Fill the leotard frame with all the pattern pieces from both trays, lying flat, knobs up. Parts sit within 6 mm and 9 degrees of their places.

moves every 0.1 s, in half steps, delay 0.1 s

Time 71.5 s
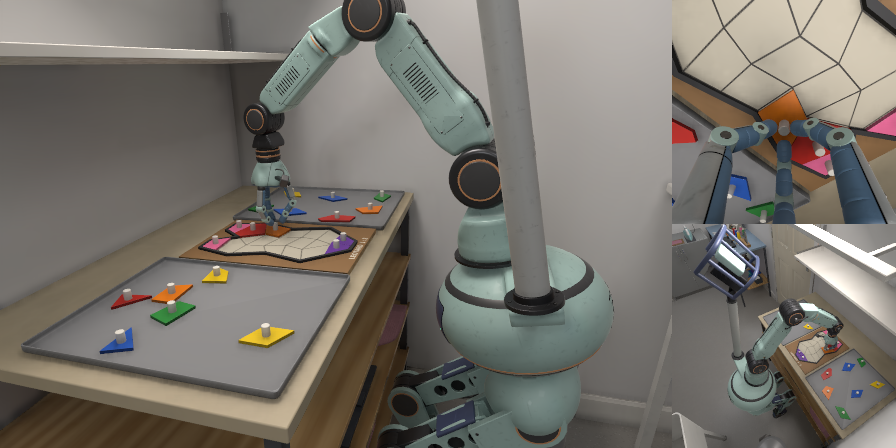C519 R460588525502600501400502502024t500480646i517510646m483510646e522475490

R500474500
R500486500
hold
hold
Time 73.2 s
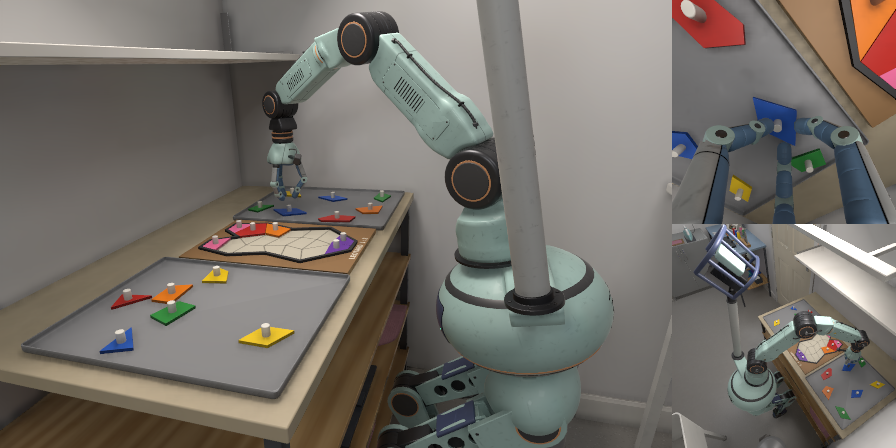C519 R464586568500600500400500501027t500478646i519511646m482511646e519487511

hold
hold
R500500500
hold
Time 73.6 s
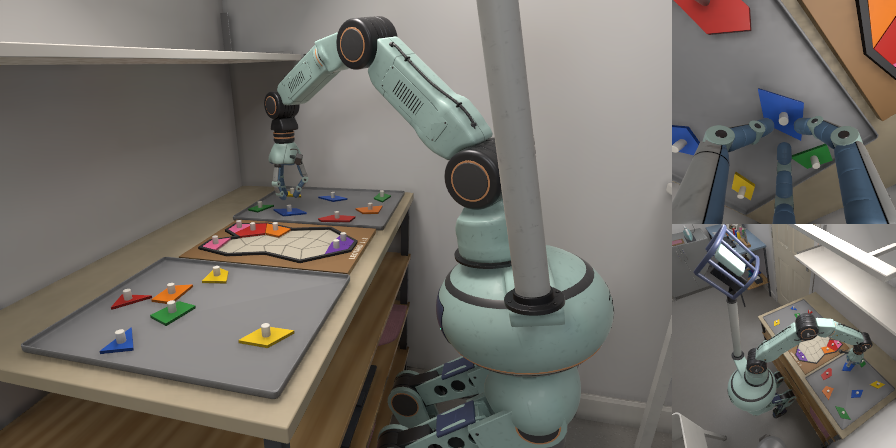C519 R464587571500600500400500501027t500478646i519511646m482511646e519488512

hold
R500518500
R502534499
R500534500
R500528500t500504500i496498500m504498500
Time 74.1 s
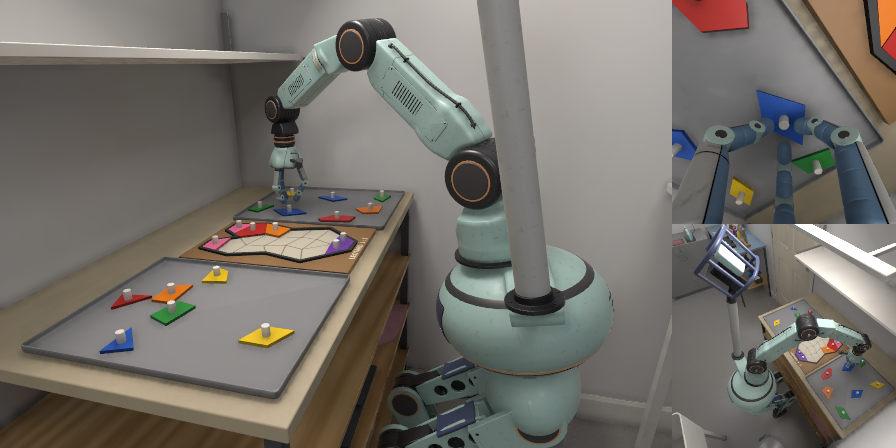C519 R465591570500600500400500501027t500478646i519511646m482511646e518490513

R500520500
R500514500t500504500m504497500
Rt500504500i496498500m504497500
Rt500504500i496498500m504497500
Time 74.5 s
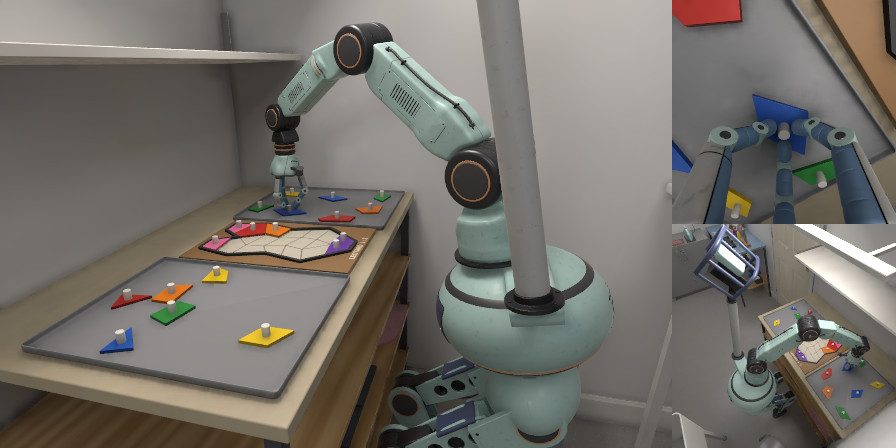C519 R464595570500600500400500501018t500483646i515509646m486509646e517491514

Rt500504500i496498500m504498500
Rt500504500i496497500m504498500
R500494500t500502500i496497500m501500500
R500488500t500504498i493496496m507496496
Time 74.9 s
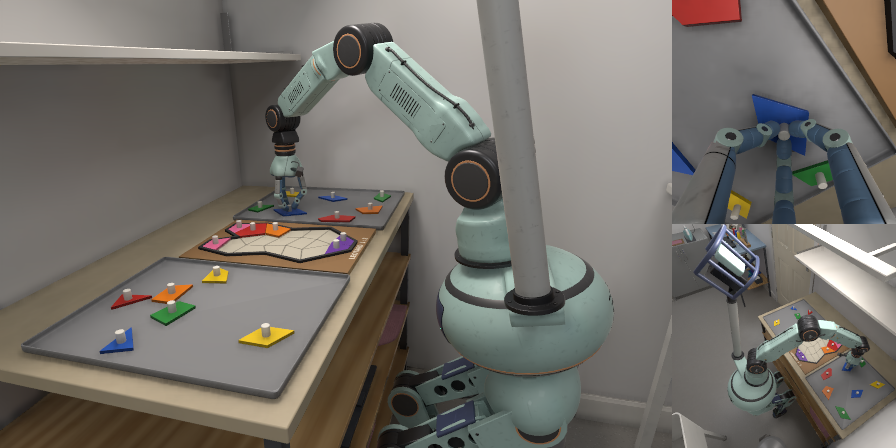C519 R464595570500600500400500501011t500486647i512507647m489507647e517491514

R500476500t500510494i486492490m515491490
R500466500t500515491i481489486m520488486
R502460499
R500460500i483490488
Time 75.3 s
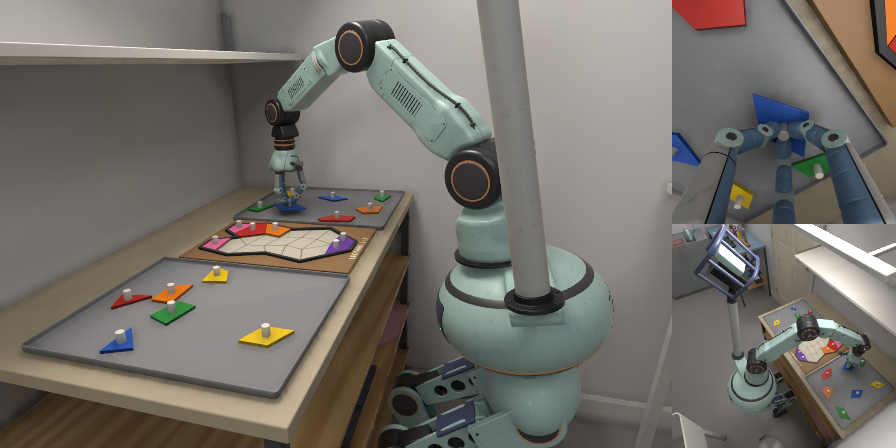C519 R464589570500600500400500502008t500487646i510506645m490506646e519489513

R500474500
hold
hold
hold
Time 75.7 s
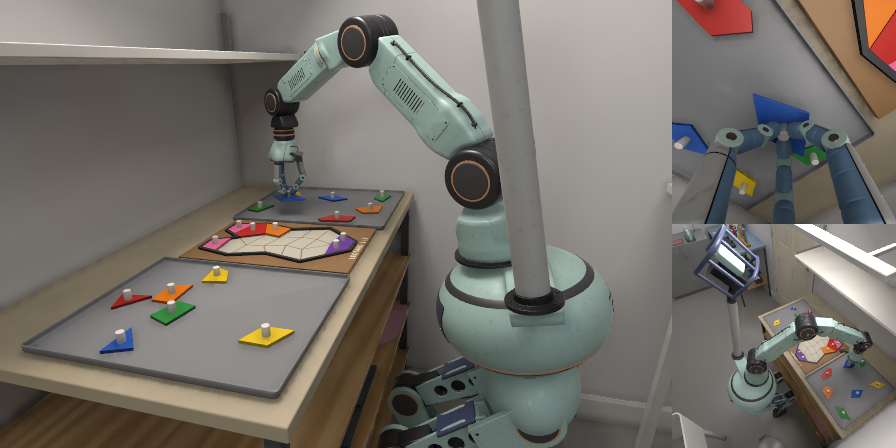C519 R464585570500600500400500502008t500487646i510506645m490506646e519488512

R507498479500512500500
R512494457500526500500
R518490432500540500500
R523492413498552501500
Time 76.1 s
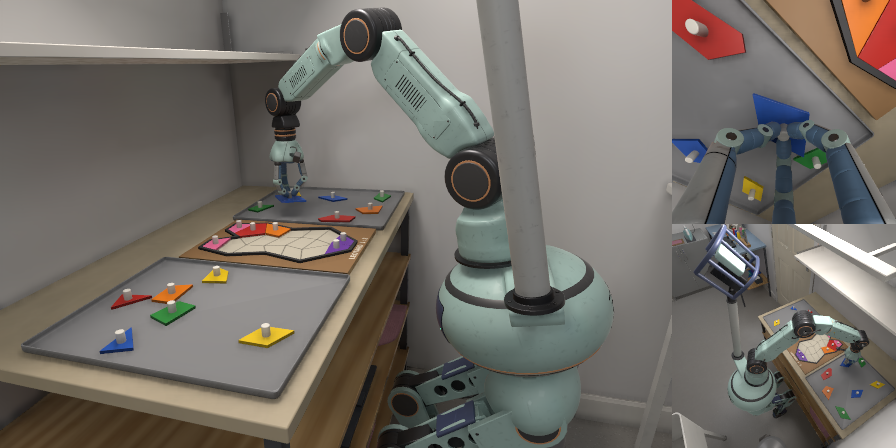C519 R467584562500600500402500520008t500487646i510506645m490506646e522482506

R526492403497558500500
R528492399497562500500
R528494397499564498500
R530498395499564498500
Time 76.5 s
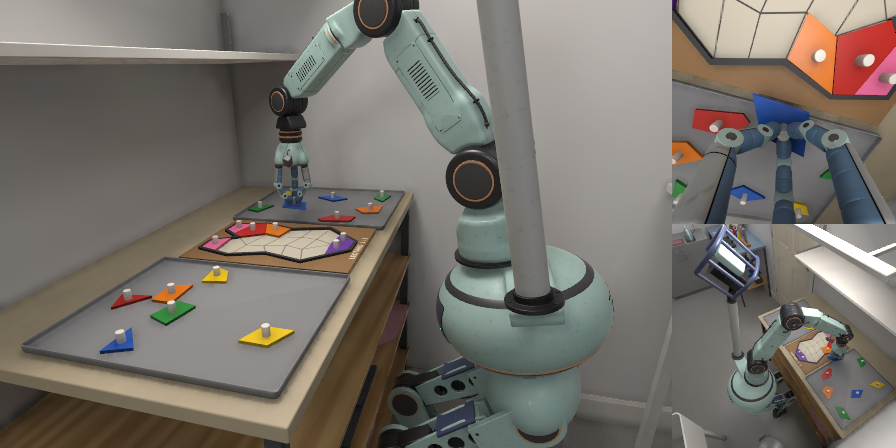C519 R472582543500600500418500557008t500487646i510506645m490506646e528474497

R528500397497564500500
R528502399496562498500
R528504399496562498500
R527504398497564500500
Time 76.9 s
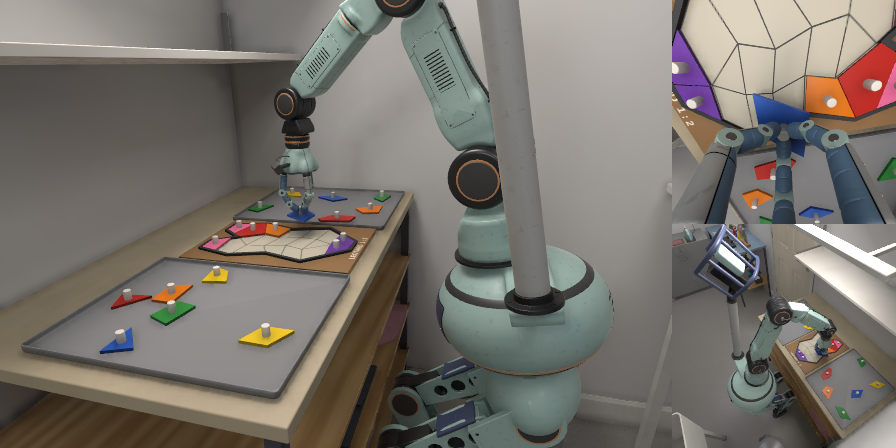C519 R479583517501600499459501591008t500487646i510506645m490506646e538465483

R528506397499564498500i484489489
R528510399499562498500
R523514416497552500500
R518516435497542500500
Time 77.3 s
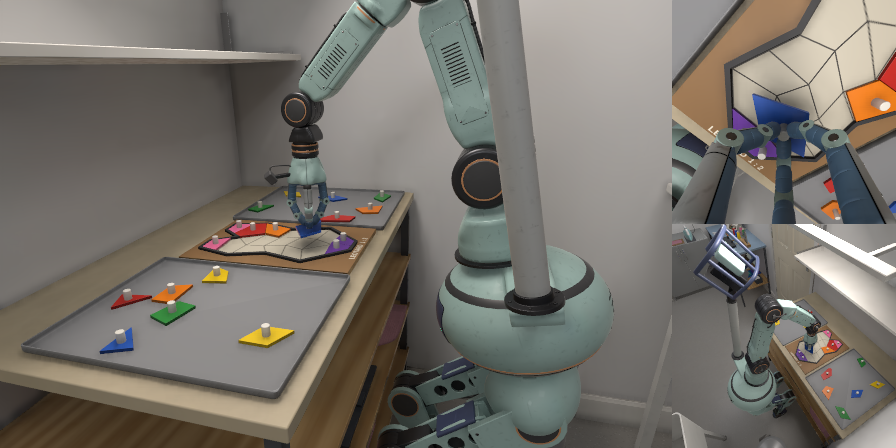C519 R485585495500600499502501600008t500487646i510506645m490506646e545462477

R512524460497526500500
R506530478497514500500
R501524492
R499512498
